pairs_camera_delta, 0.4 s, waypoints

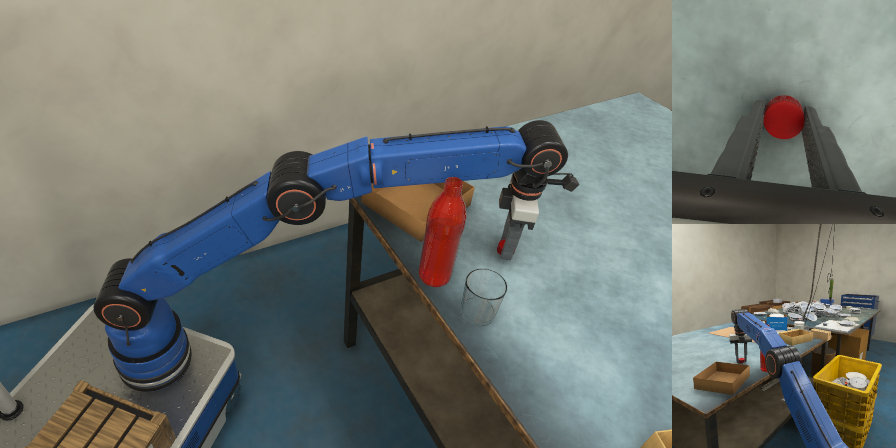R 395 54 1191, -1 73 68, -21 66 -72, 38. Camera 856, 1 -74 -68

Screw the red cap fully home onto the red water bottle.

position x=-17 y=-95 z=-95 rotation rx=-0.1 ry=+8.3 rz=-6.4 grip=-37
